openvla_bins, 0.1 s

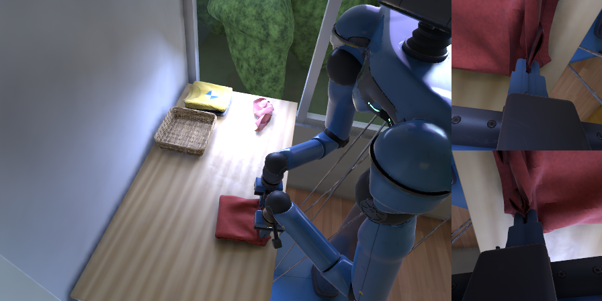R 142 199 1152, -11 70 70, -99 -13 -2, 3. L 134 290 1069, -9 60 79, 99 12 2, 4. Base. Camera 1036, 3 -66 -75

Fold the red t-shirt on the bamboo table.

128 128 128 128 128 128 50 128 128 128 128 128 128 37 128 128 128
